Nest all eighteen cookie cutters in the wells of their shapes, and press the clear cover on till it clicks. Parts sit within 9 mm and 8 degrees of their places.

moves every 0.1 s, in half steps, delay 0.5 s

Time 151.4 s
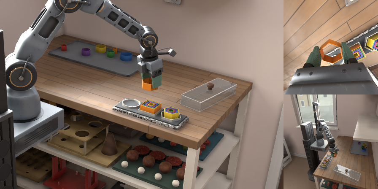C525 R525686671517598513558501419059e444599645

R528514451498504498500
R518516469
R507512486
R503506493
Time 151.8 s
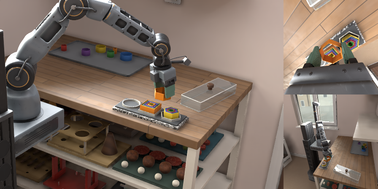C525 R537686650517598512554501416059e451603638

hold
hold
hold
R500506502502500500500
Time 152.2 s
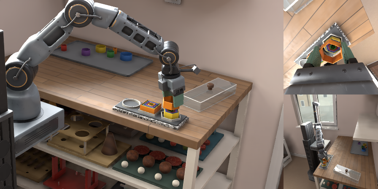C525 R543689638518598510551500414059e456607634

R500514500
R500524500
R500530500
R500534500
R500532500
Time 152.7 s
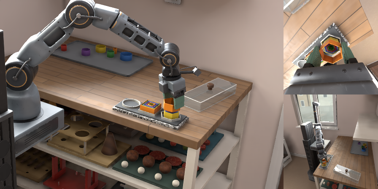C525 R544690637518598510551499414059e457608633

R500522500
R498512500
hold
R500502500
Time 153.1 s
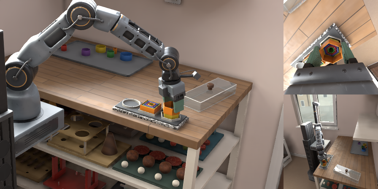C525 R544694637518598511551500414059e458609633

hold
hold
R500502500500500500510
R500502500500500500508
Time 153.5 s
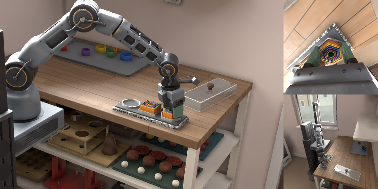C525 R544699637518598511551500414059e460611633

hold
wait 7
R500488500
R500468500
R499456506502502500495
